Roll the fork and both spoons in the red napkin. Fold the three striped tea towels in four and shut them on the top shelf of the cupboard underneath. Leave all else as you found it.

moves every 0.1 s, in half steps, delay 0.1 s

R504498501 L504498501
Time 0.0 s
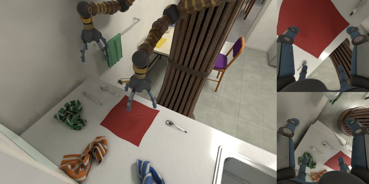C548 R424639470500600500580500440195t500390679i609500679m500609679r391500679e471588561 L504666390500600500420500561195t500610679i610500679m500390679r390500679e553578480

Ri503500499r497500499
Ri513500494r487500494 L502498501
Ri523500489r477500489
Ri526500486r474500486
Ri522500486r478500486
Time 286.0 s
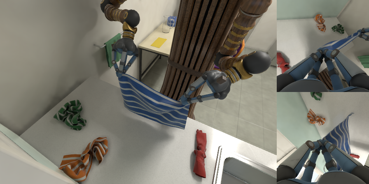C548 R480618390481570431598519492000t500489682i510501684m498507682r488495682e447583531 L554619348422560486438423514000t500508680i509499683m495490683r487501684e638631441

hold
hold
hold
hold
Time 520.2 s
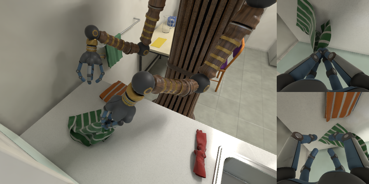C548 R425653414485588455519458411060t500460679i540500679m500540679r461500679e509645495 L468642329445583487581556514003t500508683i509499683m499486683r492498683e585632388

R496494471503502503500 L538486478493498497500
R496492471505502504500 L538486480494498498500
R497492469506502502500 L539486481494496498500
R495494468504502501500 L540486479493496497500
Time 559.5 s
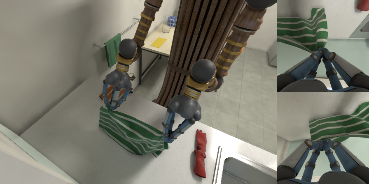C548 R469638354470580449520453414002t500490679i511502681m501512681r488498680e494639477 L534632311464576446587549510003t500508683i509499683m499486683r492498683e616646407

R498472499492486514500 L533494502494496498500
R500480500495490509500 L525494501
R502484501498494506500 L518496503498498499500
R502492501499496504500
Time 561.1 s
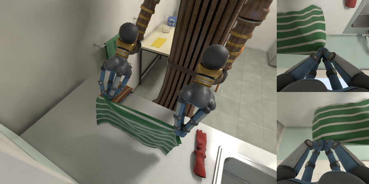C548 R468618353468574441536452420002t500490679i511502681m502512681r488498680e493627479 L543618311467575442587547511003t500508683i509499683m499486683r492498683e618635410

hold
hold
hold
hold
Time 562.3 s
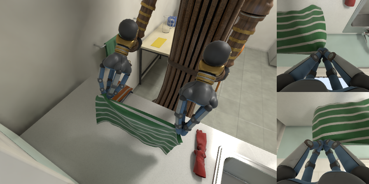C548 R469616353468574441536452420002t500490679i511502681m502512681r488498680e494624479 L543616311467575442587547511003t500508683i509499683m499486683r492498683e619631411

hold
hold
hold
hold
hold
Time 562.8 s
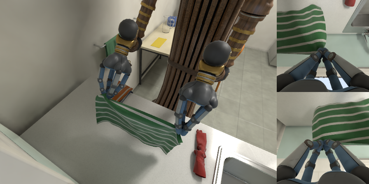C548 R468616353468574441536452420002t500490679i511502681m502512681r488498680e494624479 L543616311467575442587547511003t500508683i509499683m499486683r492498683e619631411

hold
hold
hold
hold
hold
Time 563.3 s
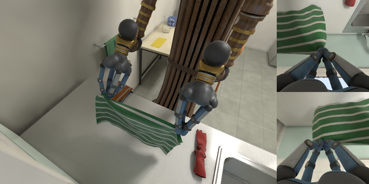C548 R468616353468574441536452420002t500490679i511502681m502512681r488498680e494624479 L543616311467575442587547511003t500508683i509499683m499486683r492498683e619631411

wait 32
R503500508499504497500 L506500507500496500500
R508502514500506496500 L508502514501494498500
R512502519498510493500 L511502521503490499500
R512502524497514490500 L514504525503488497500
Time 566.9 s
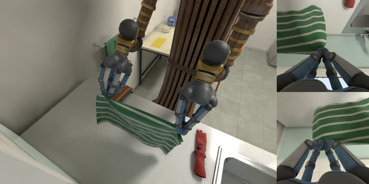C548 R469616354468574441534451420002t500490679i511502681m502512681r488498680e496625480 L543616312468575442587547513003t500508683i509499683m499486683r492498683e619632411

R513504527496516488500 L513506527503486497500
R515506527496516488500 L513506527505486498500
R516506525498514489500 L514504525505486498500
R514506525497514490500 L514504525505486498500
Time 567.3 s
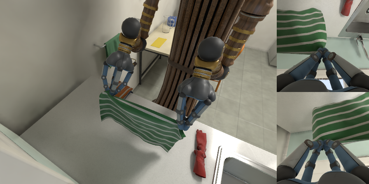C548 R472617360468576443520447418002t500490679i511502681m502512681r488498680e504627482 L546618318476577441586545523003t500508683i509499683m499486683r492498683e620632414

R513506527497516490500 L514506525503486497500
R513504527498516489500 L513506527503486497500
R513504527498514489500 L513504527505486498500
R513506527496514488500 L514504525505486498500
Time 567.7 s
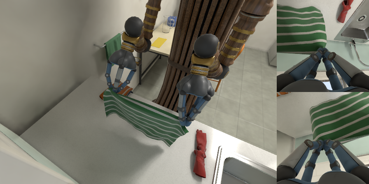C548 R475619365468577445506444417002t500490679i511502681m502512681r488498680e512630483 L549619323483579441584543533003t500508683i509498683m499486683r492498683e621632415

R513506527496516488500 L514504525505486498500
R513504527498516489500 L514504525505486498500
R513504527498516489500 L514506525503486497500
R513506527498516489500 L512506524503486497500
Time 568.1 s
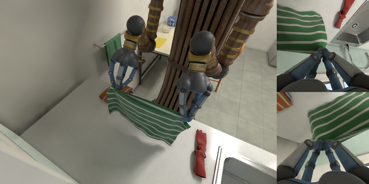C548 R478620370470579446492442419003t500490679i512502681m502512681r488498680e520631485 L552620328491581443581540544003t500508683i509498683m499486683r492498683e620632416

R512504524497514490500 L513504522505488498500
R512502519498510493500 L510502519504490500500
R508502514500508496500 L508502514503492499500m501532479
R505502510500506496500 L507502509
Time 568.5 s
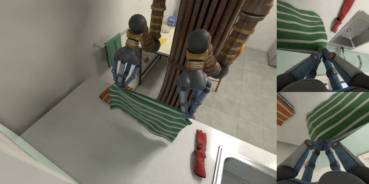C548 R480621375471580448480441422003t500490679i511502681m502512681r488498680e528632486 L554621333497583444577538552003t500508683i509498683m499486683r492498683e621632417

L505500504501498498500
hold
hold
hold
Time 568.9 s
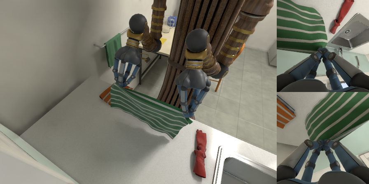C548 R481622376472581448476442422003t500490679i512502681m502512681r488498680e530632487 L555622334499583445576537554003t500508683i509498683m499486683r492498683e620632417

hold
hold
hold
hold
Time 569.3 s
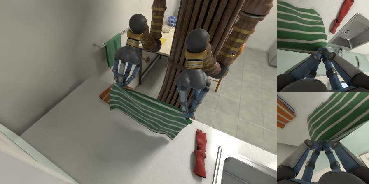C548 R481622376472581448476442422002t500490679i512502681m502512681r488498680e530632487 L555622334499583445576537554003t500508683i509498683m499486683r492498683e620632417

hold
hold
hold
hold
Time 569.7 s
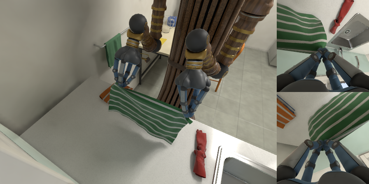C548 R481622376472581448476442422002t500490679i512502681m502512681r488498680e530632487 L555622334499583445576537554003t500508683i509498683m499486683r492498683e620632417

hold
hold
hold
hold
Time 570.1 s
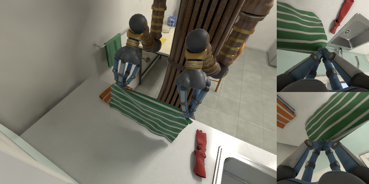C548 R481622376472581448476442422002t500490679i512502681m502512681r488498680e530632487 L555622334499583445576537554003t500508683i509498683m499486683r492498683e620632417

hold
hold
hold
hold
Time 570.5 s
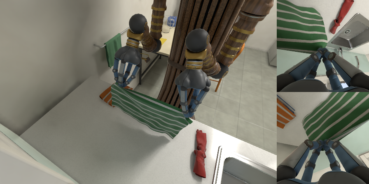C548 R481622376472581448476442422002t500490679i512502681m502512681r488498680e530632487 L555622334499583445576537554003t500508683i509498683m499486683r492498683e620632417

hold
hold
hold
hold
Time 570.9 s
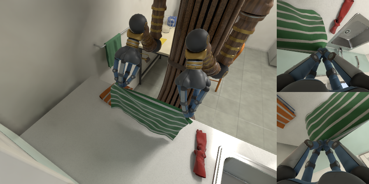C548 R481622376472581448476442422002t500490679i512502681m502512681r488498680e530632487 L555622334499583445576537554003t500508683i509498683m499486683r492498683e620632417

hold
hold
hold
hold
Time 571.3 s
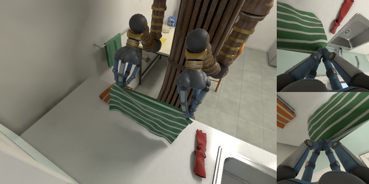C548 R481622376471581448476442422002t500490679i512502681m502512681r488498680e530632487 L555622334499583445576537554003t500508683i509498683m499486683r492498683e620632417

hold
hold
hold
hold
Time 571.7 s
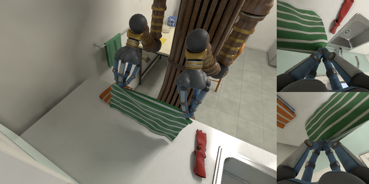C548 R481622376471581448476442422002t500490679i512502681m502512681r488498680e530632487 L555622334499583445576537554003t500508683i509498683m499486683r492498683e620632417

hold
hold
hold
hold
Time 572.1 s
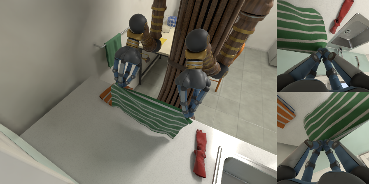C548 R481622376471581448476442422003t500490679i512502681m502512681r488498680e530632487 L555622334499583445576537554003t500508683i509498683m499486683r492498683e620632417

R500500504 L504500501
R505504510499500502500 L506504507499500502500
R509510516 L511510515
R514516525497500503500 L518516526497500503500
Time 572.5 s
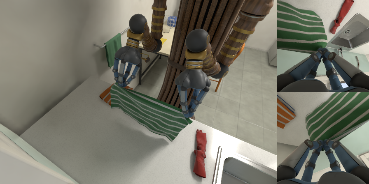C548 R481622377471581448476442422003t500490679i512502681m502512681r488498680e533632487 L555622335499583445576537554003t500508683i509498683m499486683r492498683e621632417

R518522531494502504500e622490512 L521522529495500502500
R515528523e607486511 L516530521495500502500
R505532508497502503500e569488509 L506534507495500502500
R493534491497500503500 L495534490
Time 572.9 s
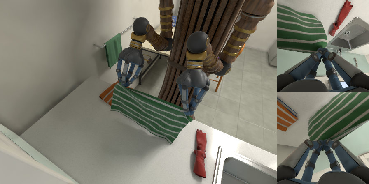C548 R484627382470579446477439424003t500490679i512502681m502512681r488498680e555630490 L558627340497582442575540553003t500508683i509498683m499486683r492498683e629633425

R484534479 L487534478497500501500
R478528472 L481528471
R479524471497502501500 L482524469
R482520469 L482522468497500501500
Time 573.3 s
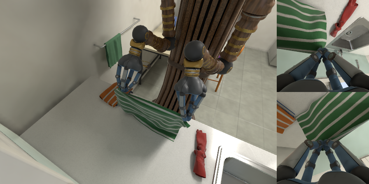C548 R482634378469578445478438425003t500490679i512502681m502512681r488498680e556630490 L556634336497581441575541552003t500508683i509498683m499486683r492498683e631633427

R482520469497500503500 L485522466
R482522469 L484522468
R482522469 L484524468
R481524471 L484526468
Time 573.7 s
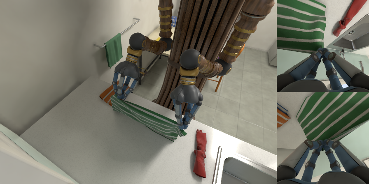C548 R478639371469576444478436426003t500490679i512502681m502512681r488498680e550631489 L552639329497580440575542552003t500508683i509498683m499486683r492498683e628633424

R481526471 L484528470499502502500
R481528471 L484528470
R484526470 L486528469
R483526472 L486526469
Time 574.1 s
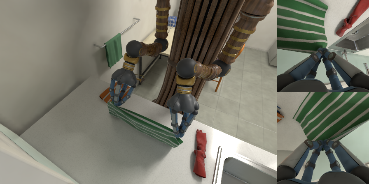C548 R474645364468576444478436426003t500490679i512502681m502512681r488498680e541632488 L548645322496580440575542552003t500508683i509498683m499486683r492498683e626633421

R483526472 L484526468
R481526471 L484528468
R481526471 L485528471
R481526471 L484526470
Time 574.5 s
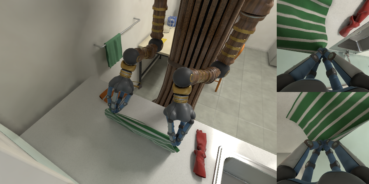C548 R470652357468576444478436426003t500490679i512502681m502512681r488498680e532632487 L544652315496580440575542551003t500508683i509498683m499486683r492498683e623632418

R482524469 L484526468
R482524469 L484526468
R481524471e438490489 L484526468
R481524471 L484526468
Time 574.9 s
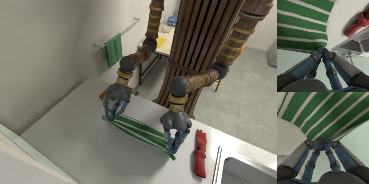C548 R466658350468576444478436426002t500490679i512502681m502512681r488498680e521631485 L540658308496580440575542551003t500508683i509498683m499486683r492498683e619632414

R481524471 L486526469
R484524470 L486526469
R484524470 L486526469
R484522475 L487522472
